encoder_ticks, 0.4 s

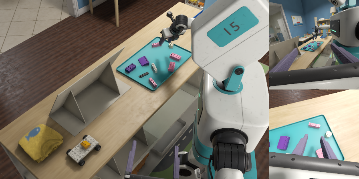R joints 113 113 -110 119 -126 81 65, 336 -630 102, 30 -44 -84, -83 -56 -1, 47. L joints -8 45 39 123 -38 90 -48, 281 225 303, 5 -100 -7, -100 -5 0, 128. Torso joints 337. Base. Camera 257 709 1099, 13 -67 -73, -98 -20 0
3332,3330,797,3401,615,2964,2783,47,1959,2561,2492,3449,1614,3069,1501,128,337,0,0,2048

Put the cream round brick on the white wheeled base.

3321,3339,747,3248,569,2877,2801,47,1958,2560,2492,3449,1614,3070,1499,128,337,0,0,2048
